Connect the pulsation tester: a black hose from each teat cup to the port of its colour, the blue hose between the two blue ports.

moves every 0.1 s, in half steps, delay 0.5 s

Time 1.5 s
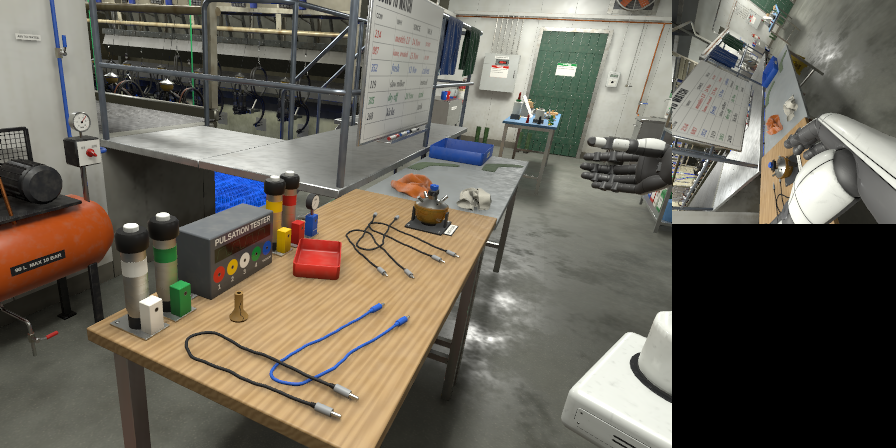C520 R654544521413503549546541579136t521485675i530648677m506649678r482650673l460647646e638491386

hold
Ri499500500m500498500
Ri497500500m500473498r500485502l500497502
Ri494500500m501437479r501441491l502469509
Ri493500499m502423446r502416458l509424494
Rm503445439r503430424l510414454
Rm502477457r502468435l506445436
Rm501495484r501494470l501486452
Rm500498491r501500496l500501478
Rm500500493r501500497l501500494
Rr501500497l501500497 B504501505
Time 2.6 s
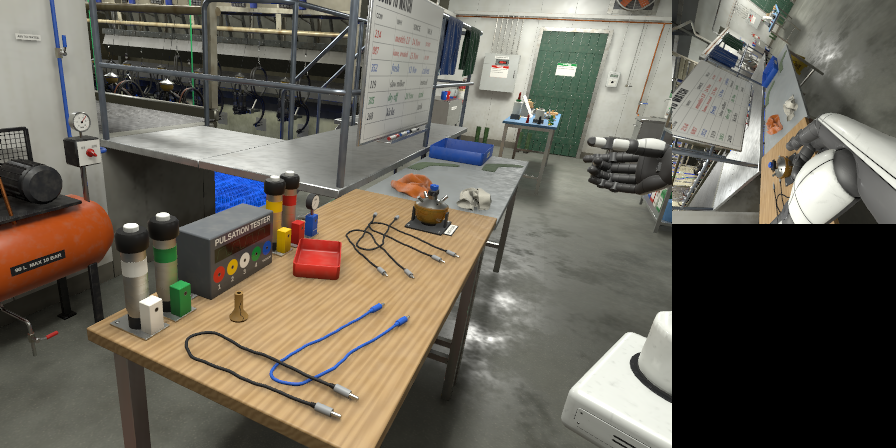C520 R654544521413503549546541579103t521484675i523646677m507573640r484573646l466588650e638491386

Rr500500497l501501498 B514505517
Rr500500498 B527511533
Rl500501498 B540517548
Rr500501498 B549521559
B553522565
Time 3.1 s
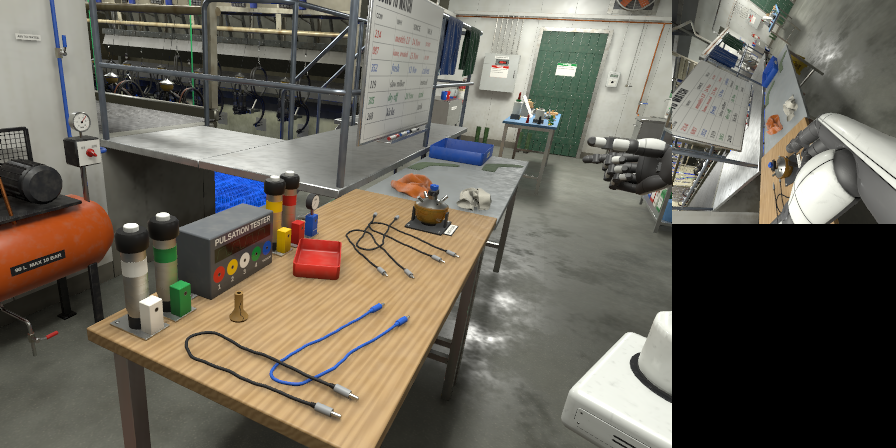C520 R654544521413503549546541579097t521484675i522643678m509562606r486556597l470554587e638491386

B553523566
B552522564
B545519555
B535515544
B524510531
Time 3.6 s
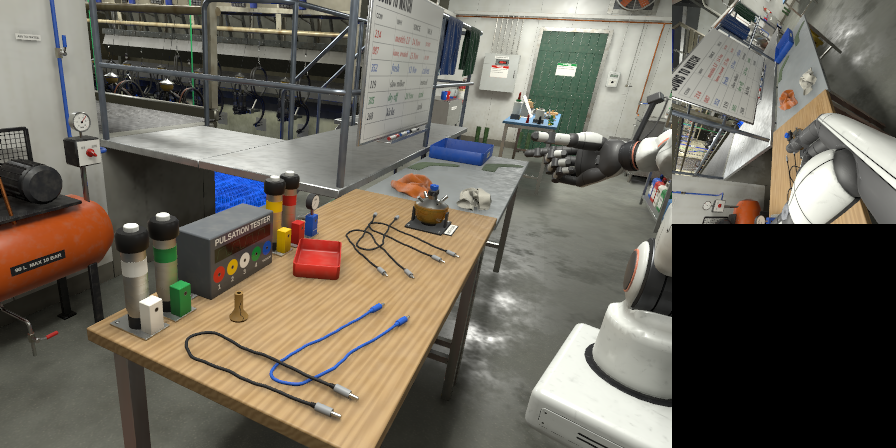C520 R621544526407503536534541585097t521484675i522643678m509562605r486557594l470556585e624490390

B511504514
hold
hold
hold
hold
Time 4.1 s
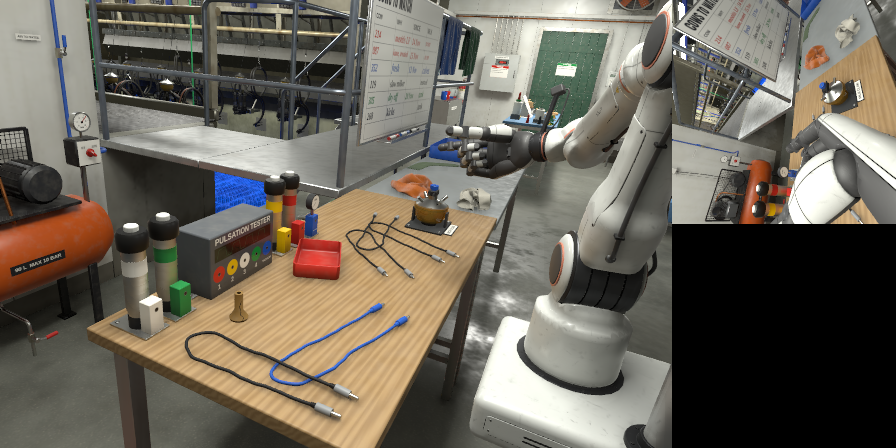C520 R567545523401503515515541590097t521484675i522643678m509562605r486557594l470556585e601491391

R479504504497496495500t500502501i499500500
R460508509496492488500t500507501i500494500
R436512514496486475500t500511501i500490500
R420512518497478459500t500514501i500489500
R410512516504474446500i500490500
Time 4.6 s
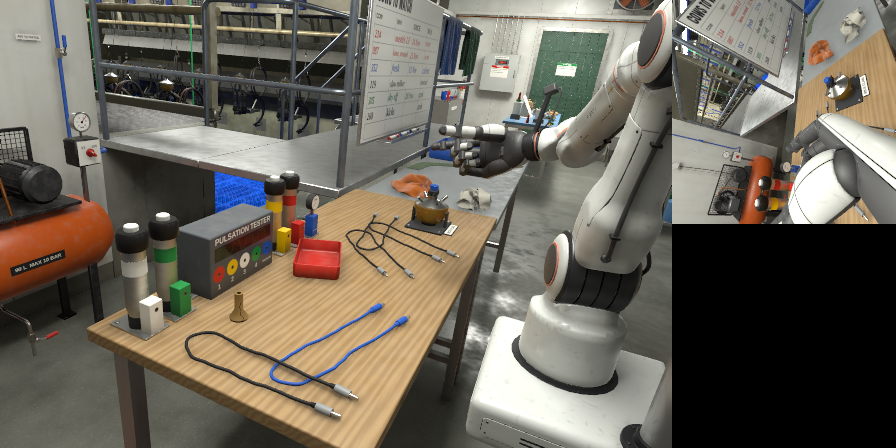C520 R562544522401503513513541590097t521484675i522643678m509562605r486557594l470556585e599491391

R406514514514472439500i500489500
R408516504521470440500t500503498i500490499
R411518493528470444500t500508500i500490500
R412522481533470445500t500511500i500488495
R413526470535468449500t500511500i500488489
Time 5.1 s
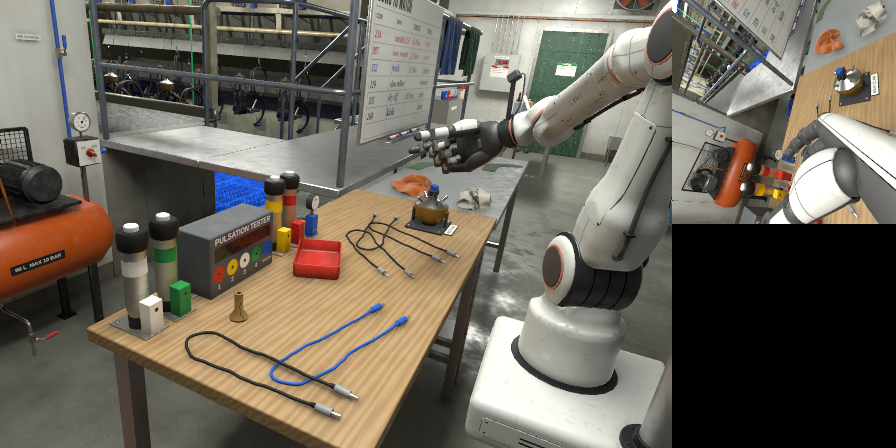C520 R547549525403526499509540591077t522499679i522631678m509562605r486557594l470556585e604489395

R416530457533466454500t500510500i501488483
R419536446531468460500t500509499i502489484
R419542433528472466500t500509494i502489490
R417550419520476472500t500510486i501491496
R418556416508486480500t501512479i500498499
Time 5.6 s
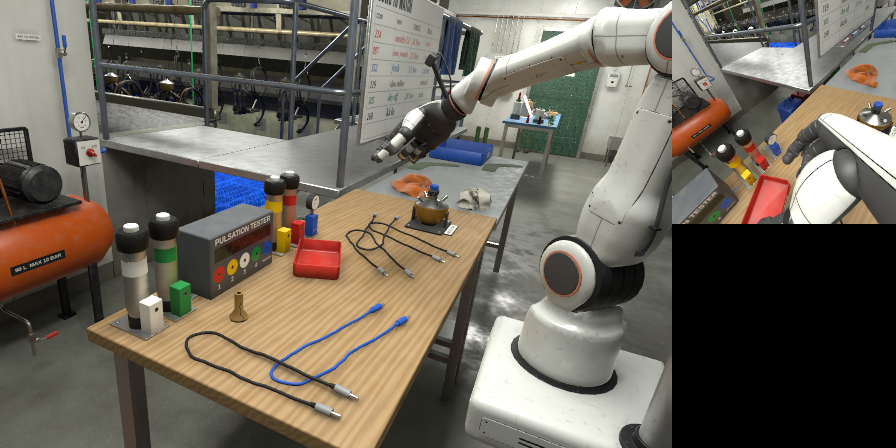C520 R524558522434574486497516599056t522510677i522612675m509562605r486557594l470556585e611487404

R418560413498498487500t501511484i500498500
R425560417490514494500t501510492
R429558421486526498500t499502503i501494498m500500499l501500499
R432560422485536501500t499495502i500499499m500500501l501500500
R435564420484544504500t501499498m500500501
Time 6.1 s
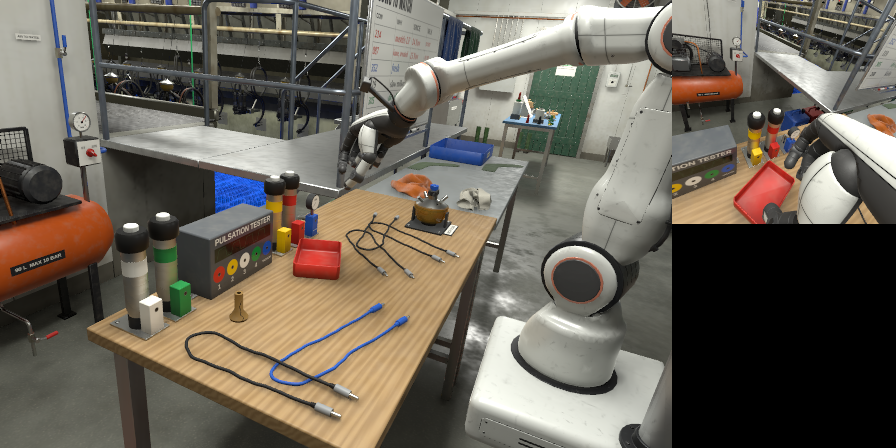C520 R504570506466594493473498596031t522526667i524595657m509562605r486557594l470556585e613487411

R440568420490548503500
R443572417496550500500i500500501
R442576411503548501500t500504499
R442578411509546500500t501513497i502491497m500500497r500500498l500500498
R450576422512534501500t500504500i500497499m500500499r499500500l500499500
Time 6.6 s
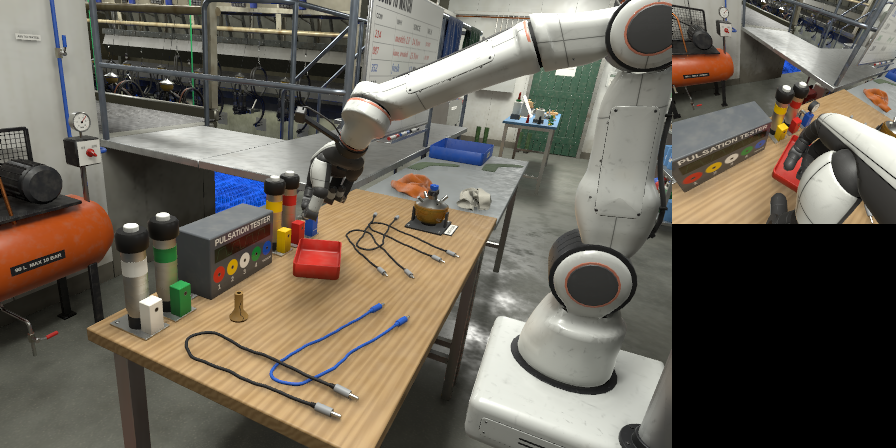C520 R484587483469595491494508600023t522533658i524593656m509561605r486557594l470556584e602486420

R453574434512522501500t501508498i501492497m500500497r500500497l500500498
R466562459507512501500t500496502i499505502m500500502r500500501l500500501
R480546488502504499500
R492526502
R497510504
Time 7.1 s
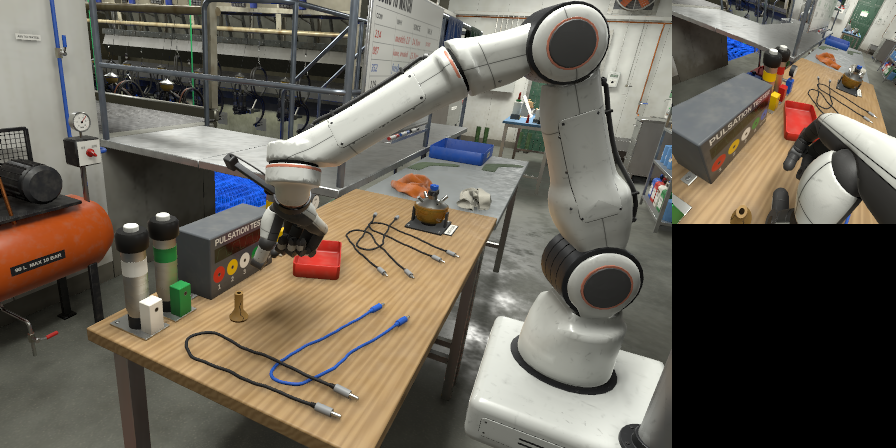C520 R468607461468594508538505592011t524543653i525589655m509561604r486557593l470556583e573492420

hold
R505496502498500501500
R504496503
R500504504
R494514505
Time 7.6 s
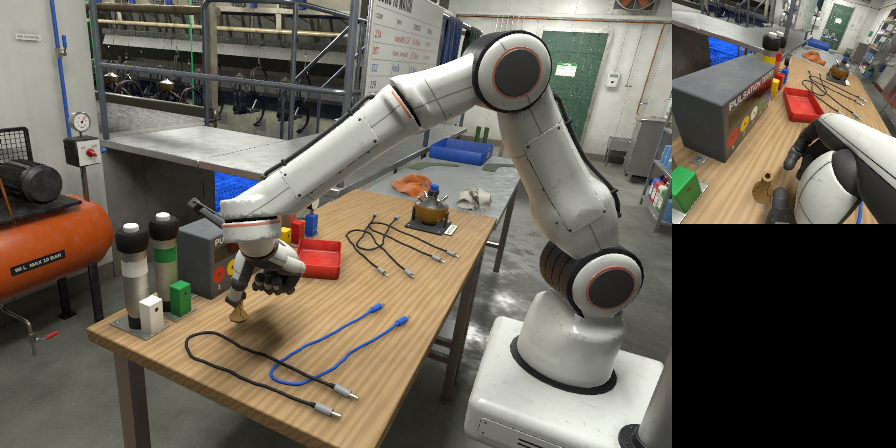C520 R461620454470594516545499589016t524540655i525593657m509561605r486557593l470556584e554502416

R488518508
R483520511
R483516511
R487512511
R495504507499498503500
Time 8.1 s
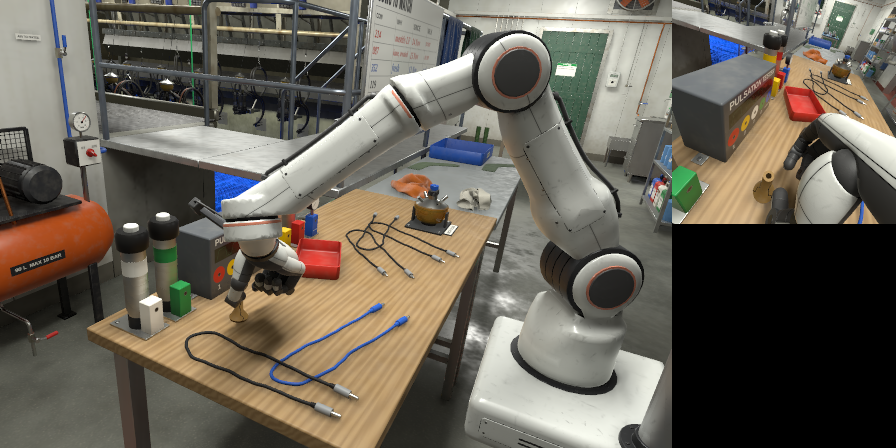C520 R461621455470594516545500589016t524540655i525593657m509561605r486557593l470556584e554502416

R499500503
hold
R502498499500500500500t500503500i500499500
Rt500508500i500495500
Rt500507500
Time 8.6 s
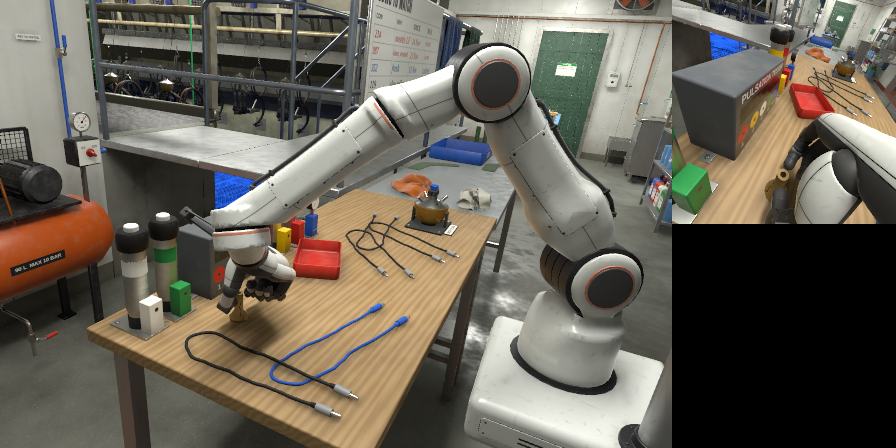C520 R456626457470594515545500589016t524540655i525593657m509561605r486557593l470556584e549506417

Rt500504500i500495500
Ri501495500
Ri501495500
Rt500502500i501494500
Rt500503500i500494500
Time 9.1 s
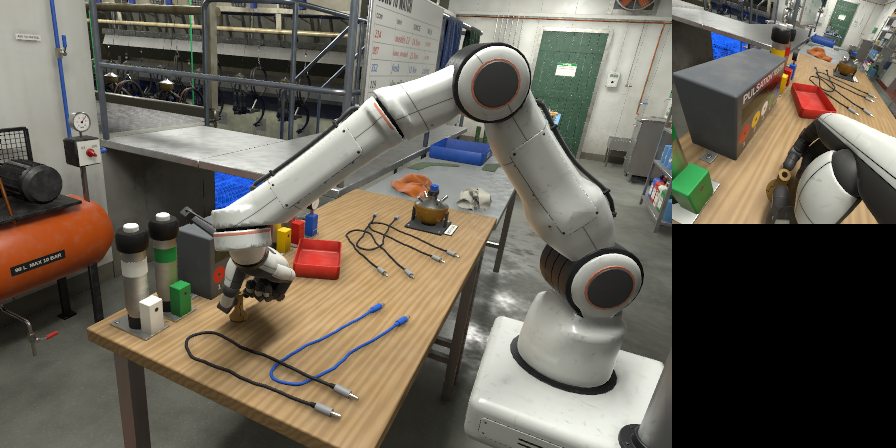C520 R456626457469594515545500589010t524545655i525591657m509561605r486557593l470556584e549506417

Rt500504500i500498500
Rt500501498i500498498m500501499
Rt501504497i501495497m500500496r500500497l501500497
Rt501506496i502492495m500499495r500500496l501501496
Rm500500495r500500496
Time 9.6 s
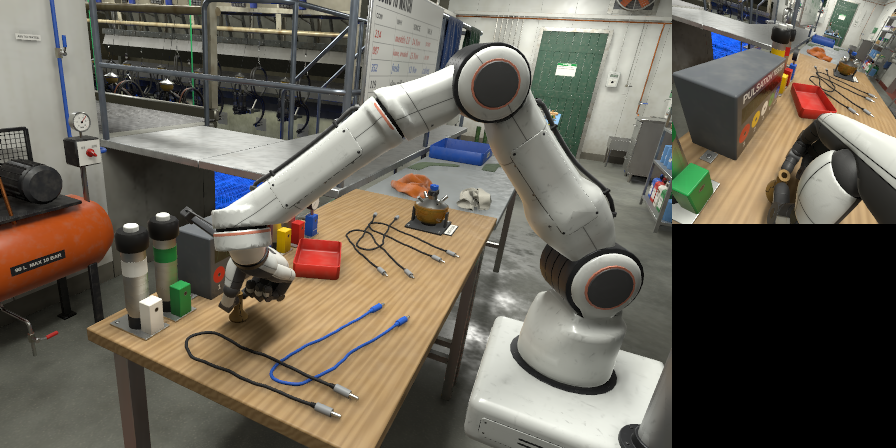C520 R456626457469594515545500590004t524547655i526584657m509561605r486557593l470556584e549506417

R503494501t500507498i501493497m500500495r500500496l501501496
R503490501m500500496r500500496
R503480501m500500496r500501496l500501497
R503470501t501507497m500500496r500501496l500501497
R503462501m500500496r499501496l500501497
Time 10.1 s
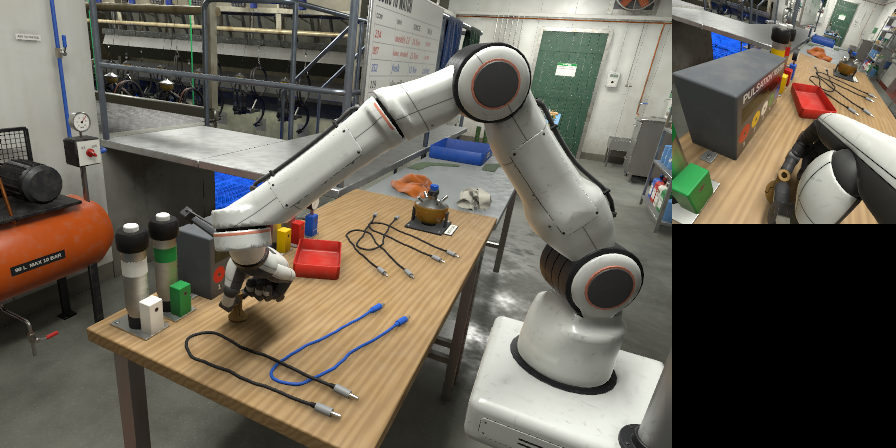C520 R456626457469594515545500590002t525548654i526582656m509561601r486557590l470556581e549506417

R503460501m500500496r499501496l500501497
R503464501
R503474501m500501497r500502498l500501498
R504486503
Rm500502498r500502498
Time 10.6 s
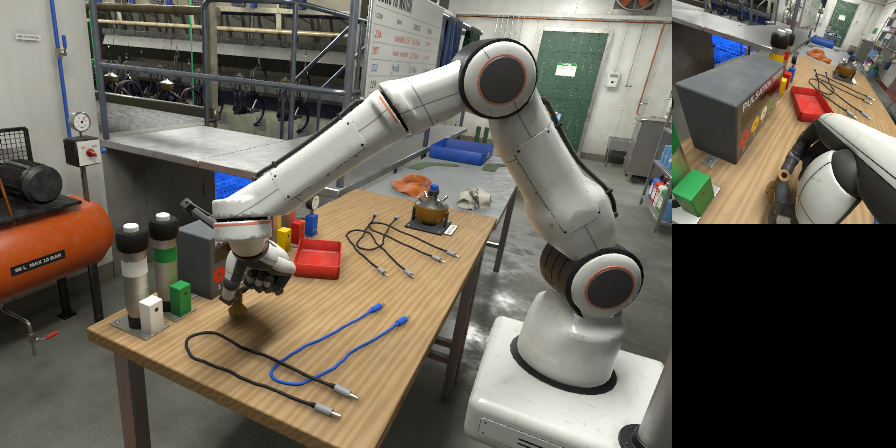C520 R456621457469594515545501590001t524549654i526582656m509561594r486558584l470558576e551505417

R503496501
hold
hold
hold
hold
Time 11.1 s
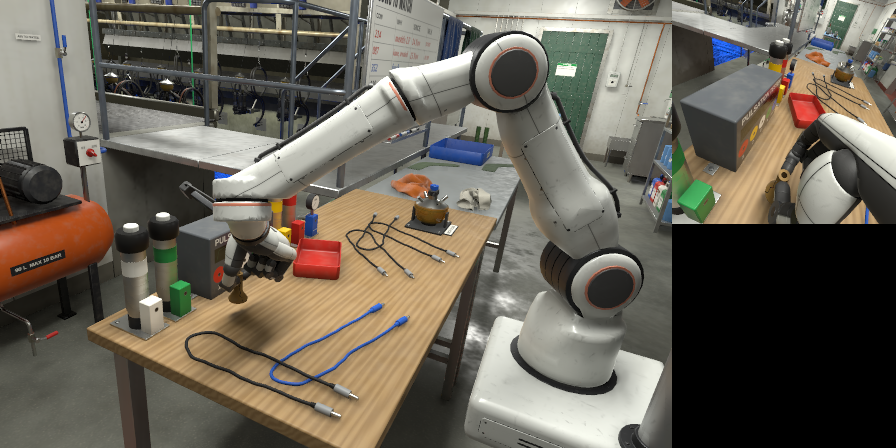C520 R456615457469594515545501590002t524549654i526582656m509562589r486560581l469559573e554502417

R505496502
R507496501
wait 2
R504496503
R516488510500502500500
R534476519499504498500
R555460530499508498500
R573448539499514498500
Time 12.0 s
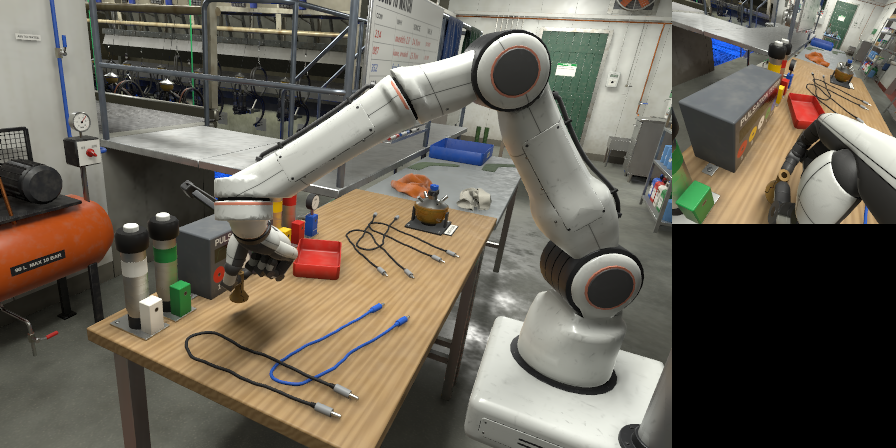C520 R457614457469594515545500590002t524549654i526582656m509564589r486560580l469559573e555502417

R590438549499520498500
R597434554496524497500
R602432565496528497500
R601438572497530499500
R595448582499530498500
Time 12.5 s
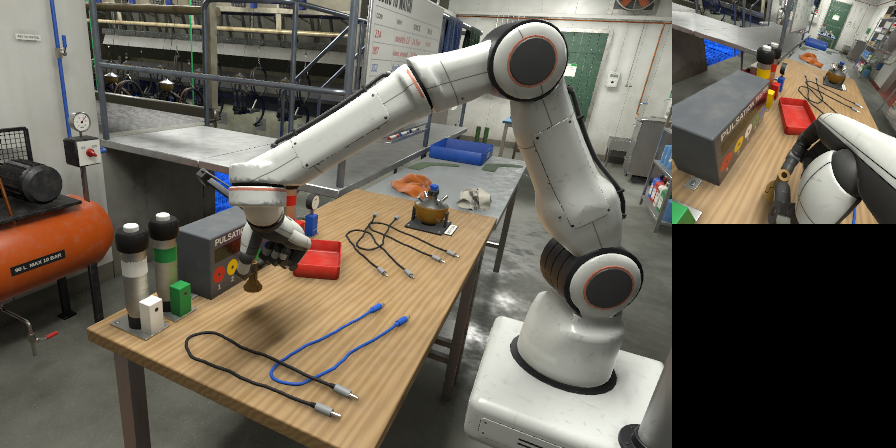C520 R465608462470594516549500587003t524549654i526582656m509564589r486560580l469559573e560498419

R587460593499528498500
R581472607500526496500
R573484613500524496500
R568492622500522496500
R562498623500518496500
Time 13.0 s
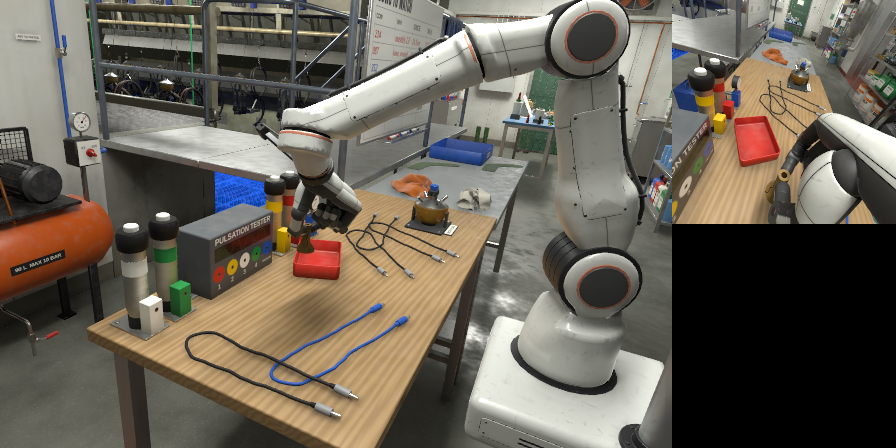C520 R491592479474595519567503574002t524549654i526582656m509564589r486560580l469559573e580490422

R561500626503514496500
R560500624501512497500
R556502624
R545506630
R524514633502496499500
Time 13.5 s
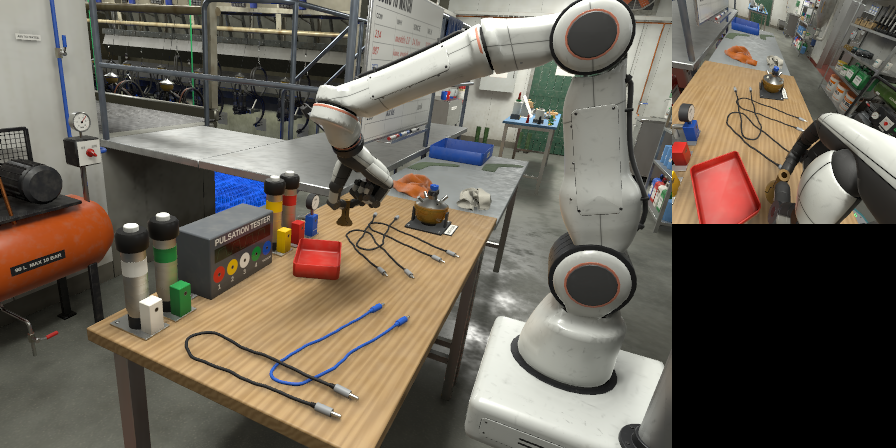C520 R511587508480596522581504558002t524549654i526582656m509564589r486560580l469559573e586489427

R501522631500488500500
R477530628500480500500
R457536624503474501500
R443540618504470503500
R437542615506466504500
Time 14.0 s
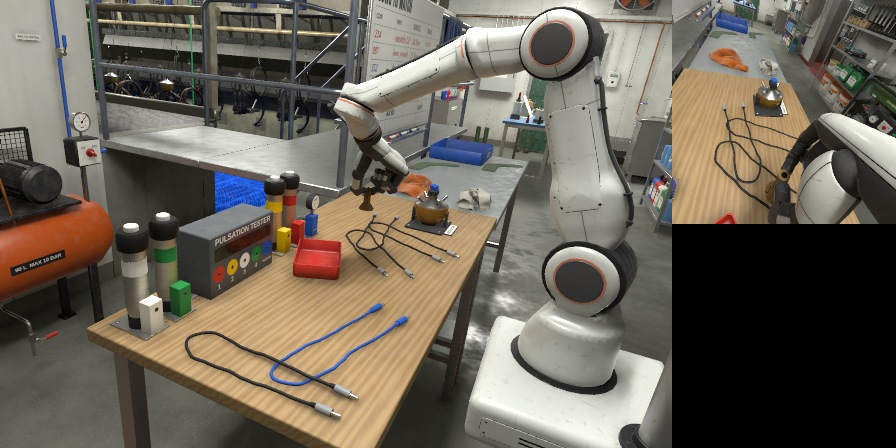C520 R525588542483596521585504553002t524549654i526582656m509564589r486560580l469559573e583492438

R437542610509466504500
R437542610510466506500
R437542610513468507500
R440546604517470507500
R455560579514480506500
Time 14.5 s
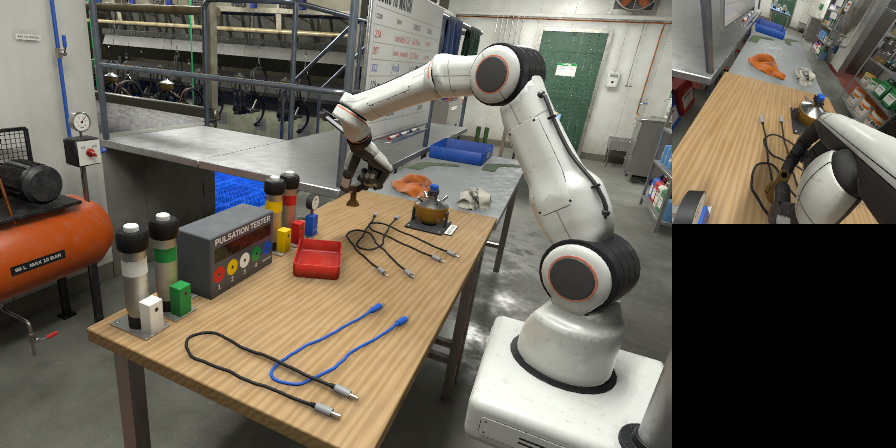C520 R515598575479597514571505570002t524549654i526582656m509564589r486560580l469559573e572504459

R470574551507488505500
R483564524
R495546507
R500522500
hold
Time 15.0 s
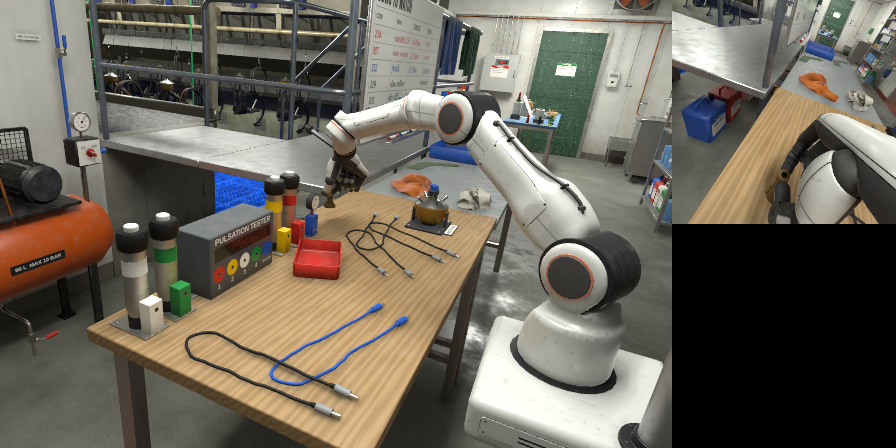C520 R498610604472595514547501588002t524549654i526582656m509564589r486560580l469559573e563525479

R499500498503502501500
hold
R501498497
hold
hold
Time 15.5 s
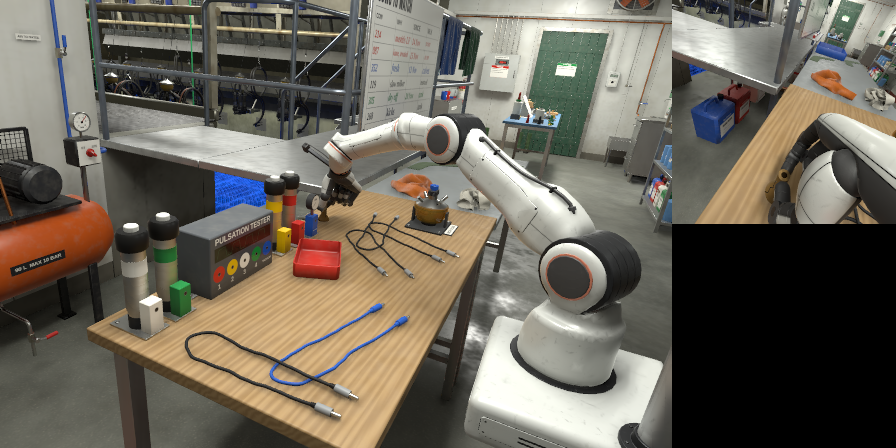C520 R495623608470594514544501590002t524549654i526582656m509564589r486560580l469559573e561537485

R498496496
hold
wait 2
R501502497
R501508497
R501512497
